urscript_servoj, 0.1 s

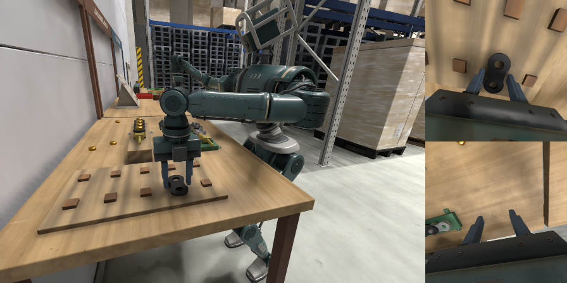R joints 130 96 -103 117 -81 115 34, 301 -451 164, 1 1 -100, -19 -98 -1, 55. L joints 86 48 -85 78 -93 90 -67, 544 308 35, 1 -1 -100, -99 13 -1, 48. Torso joints 329. Base. Camera 674 740 307, -44 -83 -33, -89 46 4
servoj([2.2670, 1.6793, -1.8056, 2.0340, -1.4161, 1.9992, 0.5951]) # right
rq_move(126) # right
servoj([1.4956, 0.8298, -1.4852, 1.3592, -1.6200, 1.5775, -1.1704]) # left
rq_move(143) # left
set_torso([0.329])
set_base([0.000, 0.000, 0.0000])

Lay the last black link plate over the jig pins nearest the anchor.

servoj([1.4970, 0.8297, -1.4844, 1.3589, -1.6193, 1.5796, -1.1706]) # left
rq_move(236) # left
set_base([0.000, 0.000, 0.0001])
